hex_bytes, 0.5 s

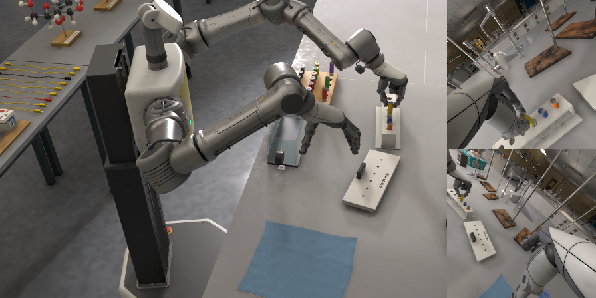R 177 881 1114, 0 100 0, 100 0 1, 104, tips 9 -10 133, 25 112 135, 7 113 135, -11 113 131. L 452 1073 1558, 0 100 0, -96 0 29, 4, tips 16 -36 134, 18 -63 136, 7 -49 68, -11 -47 60. Base. Camera 1184, -6 61 79, 100 9 0

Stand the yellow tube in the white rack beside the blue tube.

80080080080080080000080080080080080080080080080080080080080281196D800800800FFF800800800800800800800800800800800800800800800
